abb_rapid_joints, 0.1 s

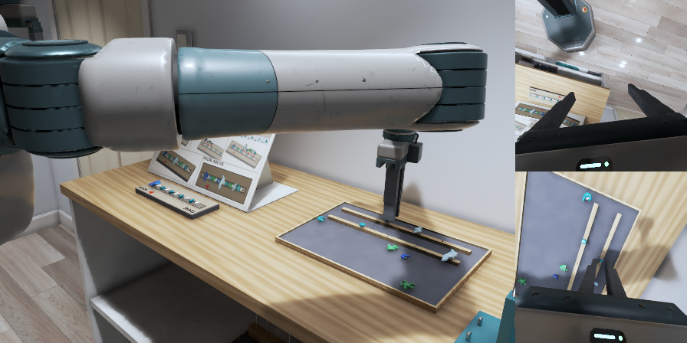R joints 90 65 -101 79 -88 79 -63, 614 -563 41, 0 0 -100, 98 -21 0, 20. L joints 115 54 -90 115 -68 101 -116, 502 285 303, 0 0 -100, 0 100 0, 128. Torso joints 704. Base. Camera -302 -592 456, 88 32 -34, 34 -94 -1
T_ROB_R: MoveAbsJ [90.1,64.7,-101.0,79.3,-87.9,79.3,-63.5], vmax, fine, tool0;
T_ROB_R: g_MoveTo 20.0;
T_ROB_L: MoveAbsJ [114.6,53.7,-90.3,115.1,-68.4,101.2,-116.4], vmax, fine, tool0;
T_ROB_L: g_MoveTo 128.0;
Set_torso [704.4];
Set_base [0.0,0.0,0.0];

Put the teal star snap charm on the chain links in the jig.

T_ROB_R: MoveAbsJ [89.9,64.7,-101.0,79.3,-87.9,79.1,-63.5], vmax, fine, tool0;
Set_base [0.1,0.0,0.0];
